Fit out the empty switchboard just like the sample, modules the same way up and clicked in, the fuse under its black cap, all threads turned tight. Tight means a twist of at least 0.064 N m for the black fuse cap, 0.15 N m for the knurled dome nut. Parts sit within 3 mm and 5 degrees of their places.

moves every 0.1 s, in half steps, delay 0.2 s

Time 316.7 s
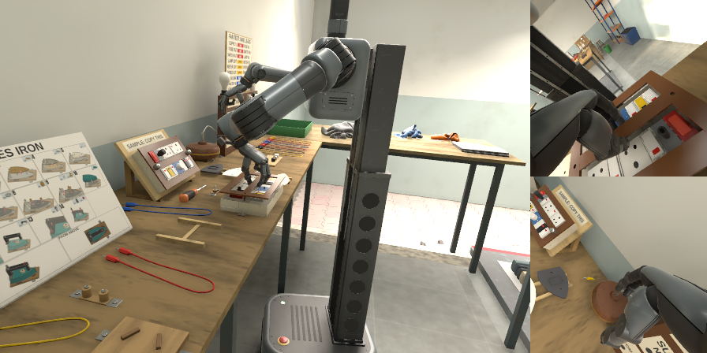C517 R463549671498600500401498486071t516503624i528591625m506591625r487540566e577510683 L498595545502600500404502527019t516472623i525436624m506436625r486457556e495529472

L500504500
L500502500
hold
hold
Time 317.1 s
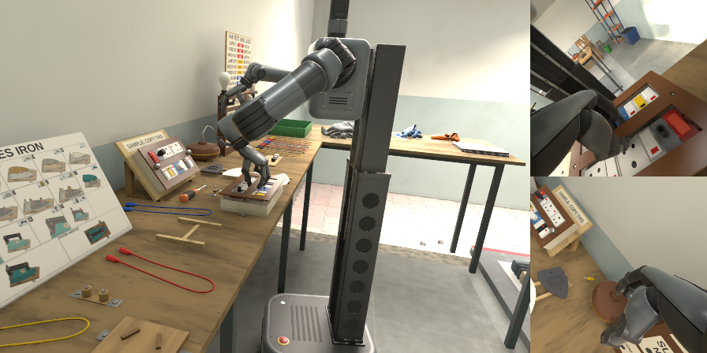C517 R464549671498600500401498486071t516503624i528591625m506591625r487540566e577510683 L498597544502600500404502527019t516472623i525436624m506436625r486457556e496530472

L500502500t501487497i500506499m500506498
Lt499500500i500501500m500501500
Lt500501500i500499500m500499500
Lt500502500i500499500m500499500
Lt500502500i500498500m500498500
Lt500503500i500498500m500498500
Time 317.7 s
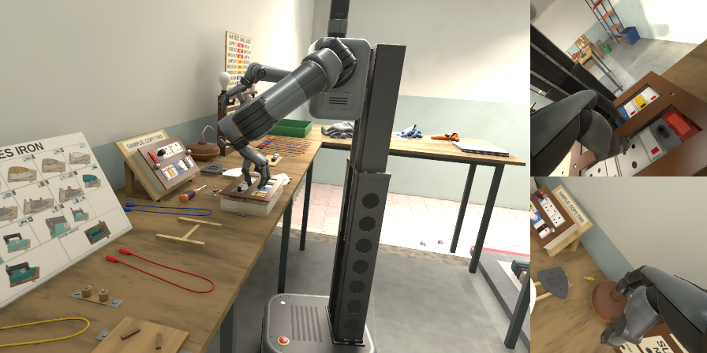C517 R464549671498600500401498486071t516503624i528591625m506591625r487540566e577510683 L498597544502600500404502527022t516473623i525435625m506435625r486457556e496530472

Lt500506500i501494499m500493499r500502504
Lt500507500i501493499r500503506
Lt500507501i500496500m500496500r500503507
Lt501506501r500501506
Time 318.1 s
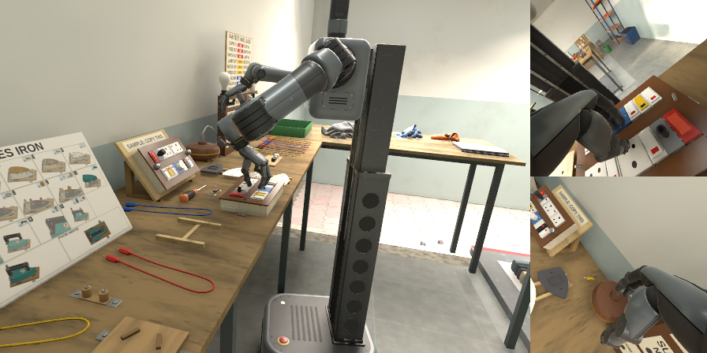C517 R464549671498600500401498486071t516503624i528591625m506591625r487540566e577510683 L498597545502600500404502527026t516474623i525432625m506432625r486457557e496530472

L500498500r500500504
L499492499t500505501i500501500m500501500r500500503
L499482499t500501500
L500468500t500497500r500500501
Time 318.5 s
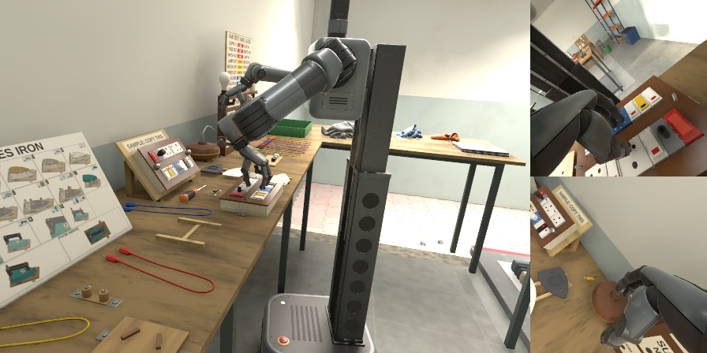C517 R464549671498600500401498486071t516503624i528591625m506591625r487540566e577510683 L498597545502600500404502527036t517480624i526428625m506428625r487460565e496530472

L501460501
L500460500
L500466500
L500478500e489480500
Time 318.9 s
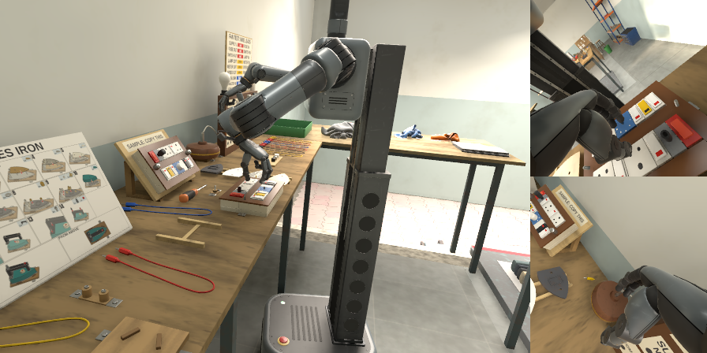C517 R464549671498600500401498486071t516503624i528591625m506591625r487540566e577510683 L498590544502600500404502527035t517480624i526428625m506428625r487460567e495528471

L500488500e489480500
L500494500
hold
hold
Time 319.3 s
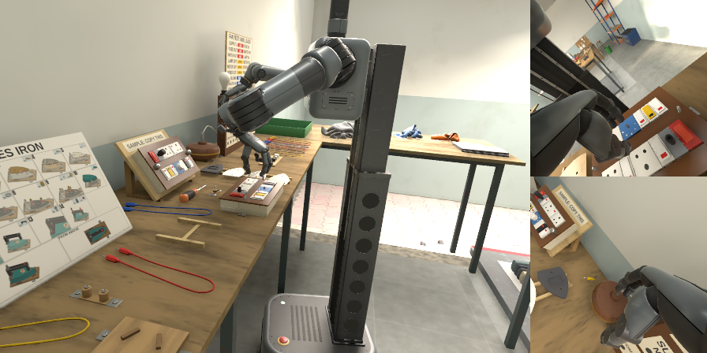C517 R463549671498600500401498486071t516503624i528591625m506591625r487540566e577510683 L498585544502600500404502527034t517479624i526428625m506428625r487460567e493524470

hold
Lt499500500i500498501
Lt499508501i501490502m500509495
Lt500520501i502481502m500519479
Lt501527500i503473499m500526461
Lt500527497i502476497m500517461
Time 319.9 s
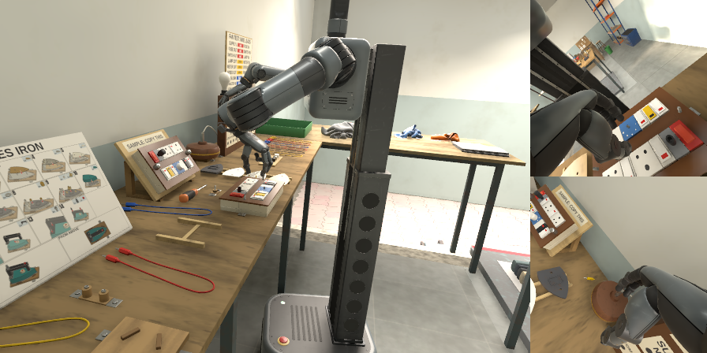C517 R463549671498600500401498486071t516503624i528591625m506591625r487540566e577510683 L498585544502600500404502527037t516482624i526423626m506433622r487460567e493524470

Lm500508472
Lm500503489
Lt500504499m500501494
Li500499500
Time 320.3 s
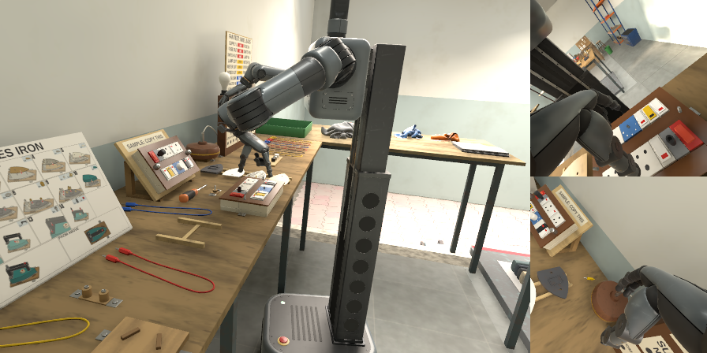C517 R464549671498600500401498486071t516503624i528591625m506591625r487540566e577510683 L498585545502600500404502527068t517511622i529396624m506455579r487460567e493524470

Lt500493501i499504501
L500490500t500488502i499512501
L500478500i498516501
L491478502503494497500t500489500i499512500
